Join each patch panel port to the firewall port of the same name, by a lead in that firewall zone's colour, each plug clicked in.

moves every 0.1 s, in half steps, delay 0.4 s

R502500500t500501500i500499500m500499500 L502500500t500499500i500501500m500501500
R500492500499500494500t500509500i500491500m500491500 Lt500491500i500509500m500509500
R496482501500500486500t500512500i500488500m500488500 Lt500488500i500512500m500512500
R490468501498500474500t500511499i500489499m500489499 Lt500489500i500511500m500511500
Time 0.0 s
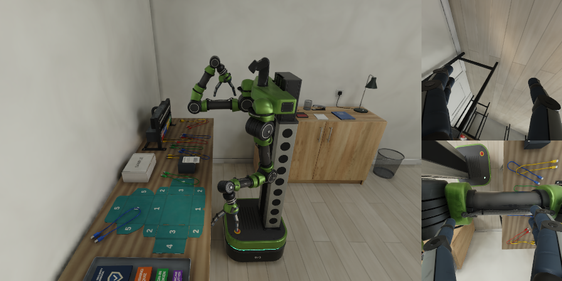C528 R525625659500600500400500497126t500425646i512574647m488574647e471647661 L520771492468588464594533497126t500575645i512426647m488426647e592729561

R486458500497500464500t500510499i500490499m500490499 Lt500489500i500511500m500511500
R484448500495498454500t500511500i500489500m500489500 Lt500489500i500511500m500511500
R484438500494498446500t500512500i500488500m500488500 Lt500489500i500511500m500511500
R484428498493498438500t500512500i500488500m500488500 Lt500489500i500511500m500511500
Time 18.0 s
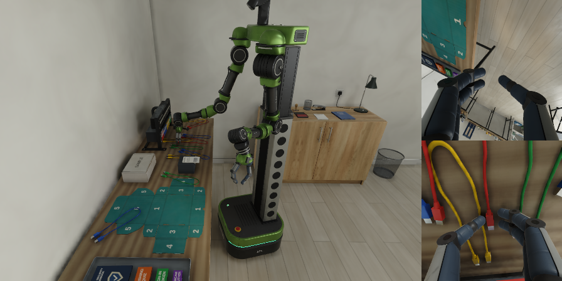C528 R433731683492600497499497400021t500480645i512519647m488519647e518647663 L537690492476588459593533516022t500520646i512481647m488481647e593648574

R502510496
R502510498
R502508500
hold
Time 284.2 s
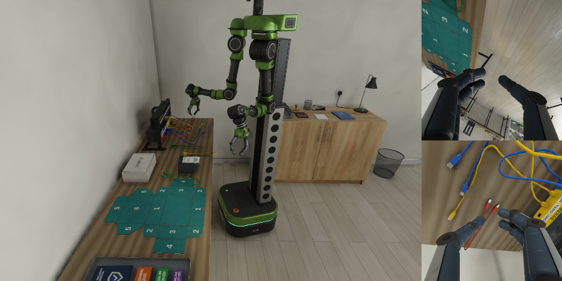C528 R460696750476597501413479455022t500480645i512519647m488519647e539639714 L539677542476588459593533517022t500520646i512481647m488481647e594635625

R553568574499564486500
R535568549495556484500
R520564529493546479500
R509552515493536479500
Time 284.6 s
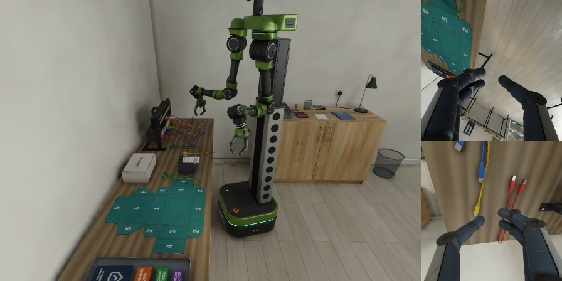C528 R473705768482598509402483490022t500480645i512519647m488519647e539638717 L539677542476588459593533517022t500520646i512481647m488481647e594635625

R504538504493526481500
R502522500495516488500
hold
hold
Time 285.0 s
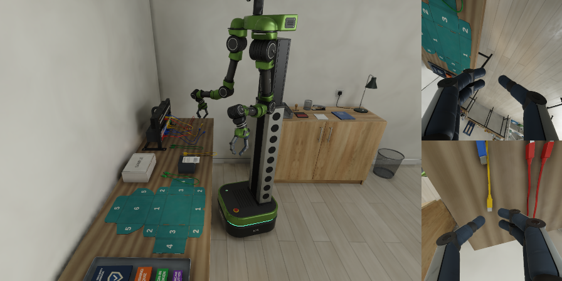C528 R478716776494599510402492520022t500480645i512519647m488519647e532637724 L539677542476588459593533517022t500520646i512481647m488481647e594635625

hold
hold
hold
hold
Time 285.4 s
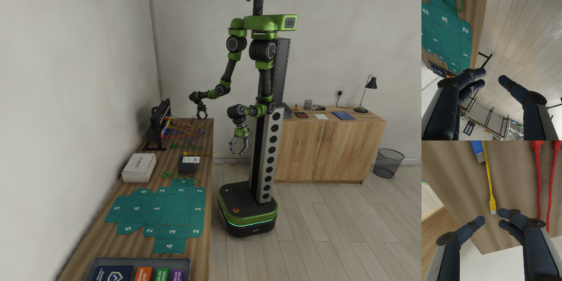C528 R479720777502600507404500529022t500480645i512519647m488519647e525634729 L539677542476588459593533517022t500520646i512481647m488481647e594635625

R496518494500498502500
R493536487502498504500
R491552485502498506500
R493556485502498506500
R497550492
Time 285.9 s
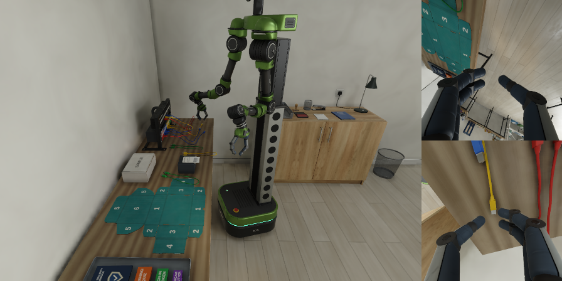C528 R479720777502600507404500529022t500480645i512519647m488519647e525634729 L539677542476588459593533517022t500520646i512481647m488481647e594635625

R498542496
R500528498
R502514498
hold
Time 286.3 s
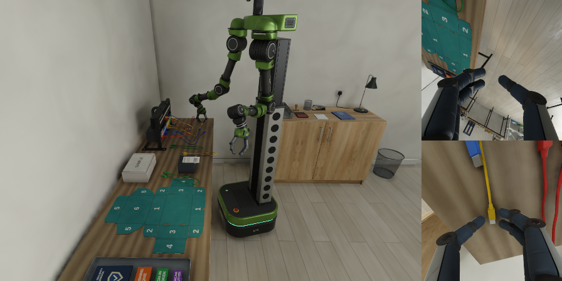C528 R477728775499600508404497528022t500480645i512519647m488519647e523634730 L539677542476588459593533517022t500520646i512481647m488481647e594635625

hold
Rt500504500i500495500m500495500
hold
Rt500504500i500495500m500494500
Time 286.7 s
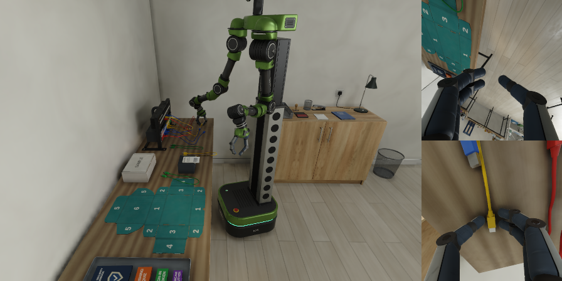C528 R477733774499600508404497528022t500480645i512519647m488519647e521633732 L539677542476588459593533517022t500520646i512481647m488481647e594635625

Rt500504501i500495500m500494500
Rt500504501i500495500m500494500
Rt500505500i500495500m500494500
Rt500500499i500494499m500499499
Rt500503499i500499500m500497499
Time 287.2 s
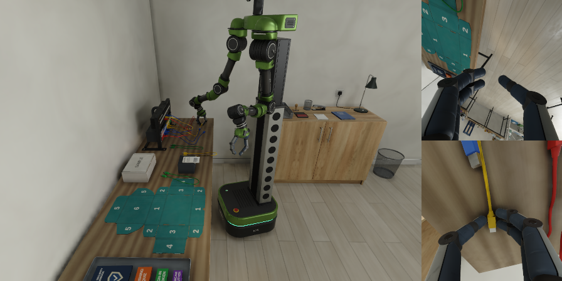C528 R477733774499600508404497528015t500483645i512515647m488515647e521633731 L539677542476588459593533517022t500520646i512481647m488481647e594635625

Rt500506498i500497499m500494498
Rt500510497i500496498m500492497
Rt500511496i500494497m500491496
hold
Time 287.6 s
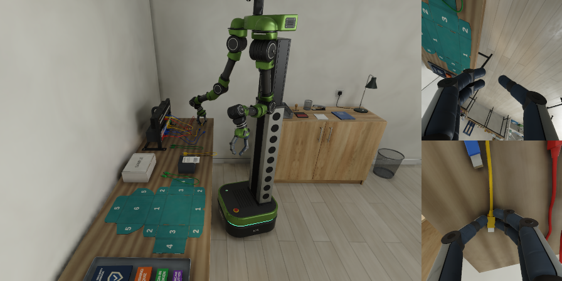C528 R477733774499600508404497528009t500484646i512510647m488511648e521633731 L539677542476588459593533517022t500520646i512481647m488481647e594635625

Ri500494497
hold
hold
R502482500500498500500
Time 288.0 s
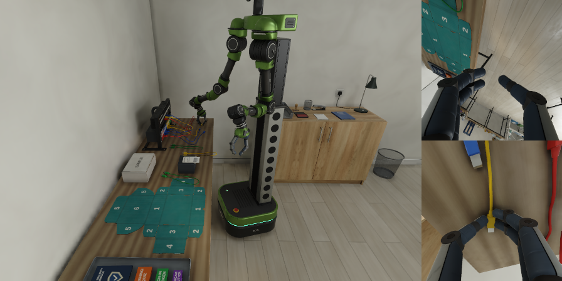C528 R477733774499600508404497528008t500485646i512510647m488511647e521633731 L539677542476588459593533517022t500520646i512481647m488481647e594635625

R500462500500494502500
R502434500500486502500
R502412498502476504500
R502392494505462510500
R499380488509450517500
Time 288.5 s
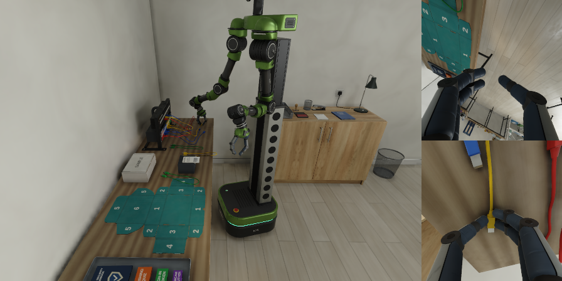C528 R477732774499600508404497527007t500486645i512510646m488511647e521633731 L539677542476588459593533517022t500520646i512481647m488481647e594635625

R496372478511442521500
R488370469513436521500
R483372459515434517500
R474378448515434513500
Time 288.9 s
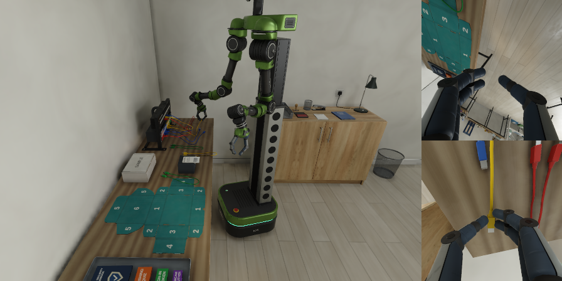C528 R476718774494599509401493513007t500486645i512510646m488511647e528636726 L539677542476588458593533517022t500520646i512481647m488481647e594635625

R464392433513434509500
R453410419510434507500
R444436404506436502500
R437460393504440500500
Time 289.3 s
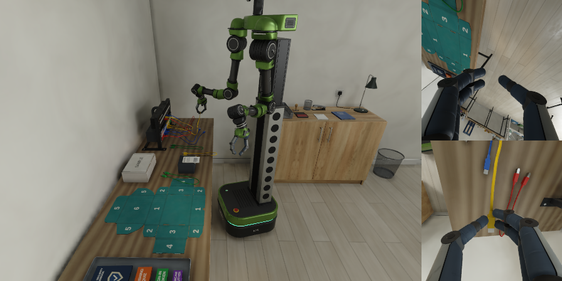C528 R474698769480597511404483479007t500486645i512510646m488511647e541639716 L539677542476588458593533517022t500520646i512481647m488481647e594635625

R434480387502444496500
R432492385500448494500
R432498383500450494500
R430498383501452492500
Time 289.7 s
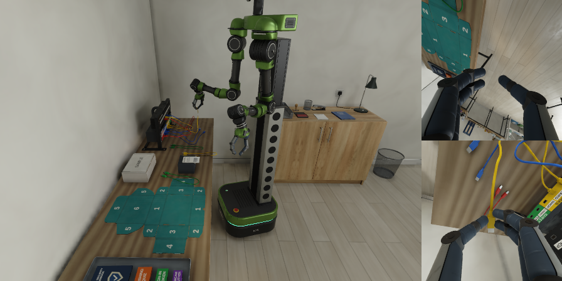C528 R466684756474596508418482445007t500486645i512510646m488511647e546639713 L539677542476588458593533517022t500520646i512481647m488481647e594635625

R430498383501454492500
R430498383501454490500
R432498383503456488500
R432498383503456488500
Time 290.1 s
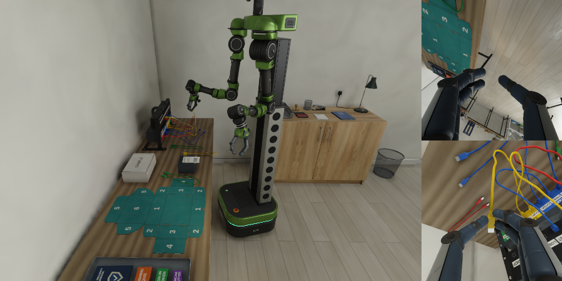C528 R455683738476597502437485424007t500486645i512510646m488511647e543639713 L539677542476588459593533517022t500520646i512481647m488481647e594635625

R432496383503458486500
R430496383505460484500
R432496385507458486500
R433496391507458490500
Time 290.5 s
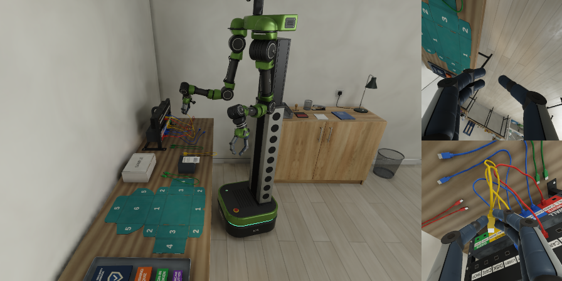C528 R444683720482598498457490410007t500486645i512510646m488511647e533638711 L539677542476588459593533517022t500520646i512481647m488481647e594635625

R434504411506458494500
R434514433506460498500
R438522462504466500500
R449524480504474500500
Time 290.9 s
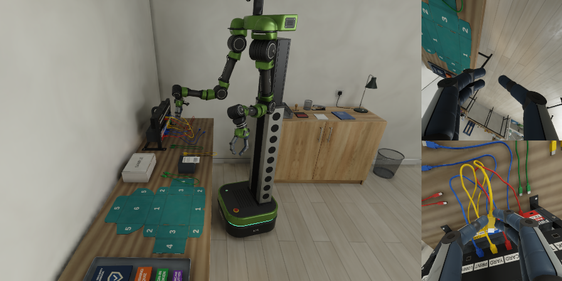C528 R432683701491600498478496403007t500486645i512510646m488511647e519634705 L539677542476588459593533517022t500520646i512481647m488481647e594635625

R466518494502482500500
hold
hold
hold
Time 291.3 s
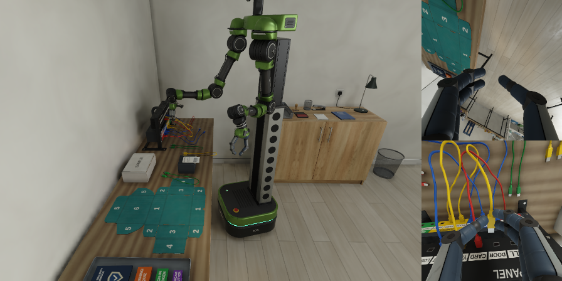C528 R422685691493600500499500400007t500486645i512510646m488511647e509629699 L539677542476588459593533517022t500520646i512481647m488481647e594635625

hold
hold
hold
R490498501496498500500
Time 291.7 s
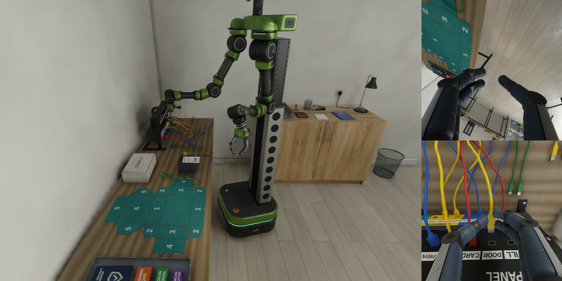C528 R419687690493600500505500400007t500486645i512510646m488511647e506628698 L539677542476588459593533517022t500520646i512481647m488481647e594635625

R480498503492494497500
R472496504490492497500
R470496504488492497500
R472496504
R478498500
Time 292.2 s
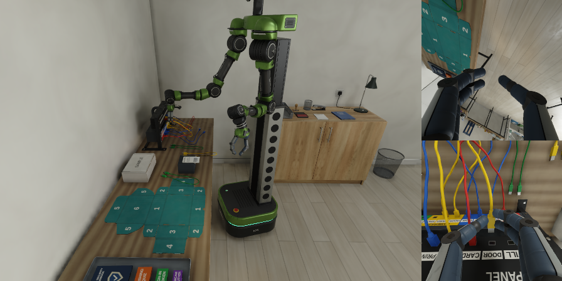C528 R418687690493600500505500400007t500486645i512510646m488511647e506628698 L539677542476588459593533517022t500520646i512481647m488481647e594635625

R484498501
R486498501
R488498501
R490498501
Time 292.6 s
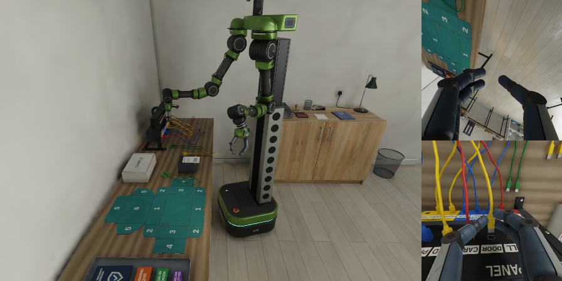C528 R413687690495600494509494401007t500486645i512510646m488511647e501625699 L539677542476588459593533517022t500520646i512481647m488481647e594635625

R490498501
R490498501
R490498501
R490498499
